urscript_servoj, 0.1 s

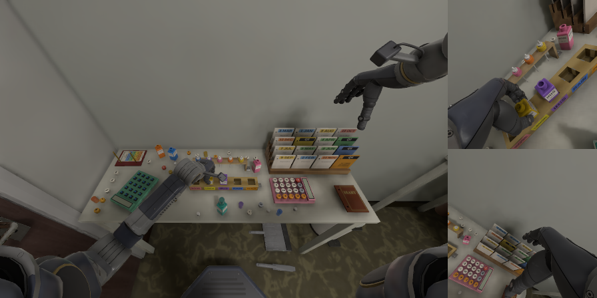R joints 68 92 -50 96 79 -96 24, 481 -343 435, 0 0 -100, 100 0 0, 96, tips 15 -12 123, 21 106 124, 4 106 125, -13 107 122, -28 104 102. L joints 36 29 -73 95 12 -69 29, 502 66 66, 0 -2 -100, -97 23 0, 25, tips 20 -26 124, 23 -68 125, 5 -64 124, -10 -43 56, -22 -42 51. Torso joints 636. Base. Head 0 48. Camera 108 -1 695, 67 0 -74, 0 -100 0
servoj([1.1882, 1.6089, -0.8759, 1.6675, 1.3860, -1.6767, 0.4130]) # right
rq_move(0) # right
set_thumb([0.015, -0.012, 0.123]) # right
set_index([0.021, 0.106, 0.124]) # right
set_middle([0.004, 0.106, 0.125]) # right
set_ring([-0.013, 0.107, 0.122]) # right
set_little([-0.028, 0.104, 0.102]) # right
servoj([0.6282, 0.5048, -1.2659, 1.6494, 0.2048, -1.2000, 0.5078]) # left
rq_move(189) # left
set_thumb([0.020, -0.026, 0.124]) # left
set_index([0.023, -0.068, 0.125]) # left
set_middle([0.005, -0.064, 0.124]) # left
set_ring([-0.010, -0.043, 0.056]) # left
set_little([-0.022, -0.042, 0.051]) # left
set_torso([0.636])
set_base([0.000, 0.000, 0.0000])
set_head([0.0007, 0.8371])

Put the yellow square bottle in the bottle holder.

servoj([1.1793, 1.6122, -0.8801, 1.6556, 1.3834, -1.6750, 0.4106]) # right
servoj([0.6229, 0.4977, -1.2730, 1.6032, 0.2115, -1.1787, 0.4949]) # left
rq_move(228) # left
set_thumb([0.020, -0.068, 0.105]) # left
set_index([0.021, -0.045, 0.117]) # left
set_middle([0.005, -0.047, 0.116]) # left
set_ring([-0.010, -0.044, 0.055]) # left
set_little([-0.022, -0.042, 0.052]) # left
set_torso([0.634])
set_base([0.000, 0.000, -0.0003])
set_head([-0.0010, 0.8373])
